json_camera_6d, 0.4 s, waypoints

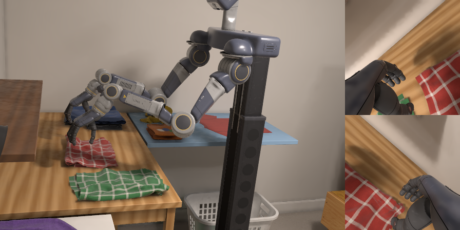R -442 24 1810, -8 96 27, -94 1 -34, 50, tips 15 14 124, 21 79 125, 4 79 125, -13 80 122, -28 81 109. L -361 104 1554, -9 96 27, 96 1 27, 51, tips 14 -14 124, 21 -79 125, 4 -80 125, -12 -80 121, -28 -82 110. Base. Camera 1493, 9 -96 -27
{"right": {"position": [-0.442, 0.024, 1.810], "rotation": [0.326, 0.279, -0.903, -0.941, 0.010, -0.337], "gripper": 0.050, "thumb": [0.015, 0.014, 0.124], "index": [0.021, 0.079, 0.125], "middle": [0.004, 0.079, 0.125], "ring": [-0.013, 0.080, 0.122], "little": [-0.028, 0.081, 0.109]}, "left": {"position": [-0.361, 0.104, 1.554], "rotation": [-0.259, -0.280, 0.924, 0.962, 0.010, 0.273], "gripper": 0.051, "thumb": [0.014, -0.014, 0.124], "index": [0.021, -0.079, 0.125], "middle": [0.004, -0.080, 0.125], "ring": [-0.012, -0.080, 0.121], "little": [-0.028, -0.082, 0.110]}, "base": [0.000, 0.000, 0.000]}

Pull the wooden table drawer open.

{"right": {"position": [-0.441, 0.025, 1.808], "rotation": [0.327, 0.283, -0.902, -0.941, 0.010, -0.338], "gripper": 0.050, "thumb": [0.015, 0.015, 0.124], "index": [0.020, 0.080, 0.125], "middle": [0.004, 0.080, 0.125], "ring": [-0.013, 0.080, 0.122], "little": [-0.028, 0.082, 0.109]}, "left": {"position": [-0.359, 0.104, 1.552], "rotation": [-0.259, -0.284, 0.923, 0.962, 0.011, 0.273], "gripper": 0.051, "thumb": [0.015, -0.014, 0.124], "index": [0.021, -0.079, 0.125], "middle": [0.004, -0.080, 0.125], "ring": [-0.012, -0.080, 0.121], "little": [-0.028, -0.082, 0.109]}, "base": [-0.051, 0.084, -0.002]}
